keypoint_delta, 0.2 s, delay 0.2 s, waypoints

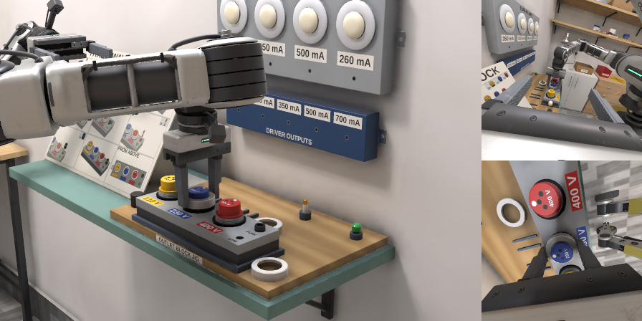R -76 421 1126, 0 100 0, -77 0 -63, 56. L -318 213 1364, 69 7 -72, -73 -1 -69, 110. Camera 506, 0 30 95, 100 0 0

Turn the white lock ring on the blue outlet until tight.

R500499500505500504495501495 L500500500
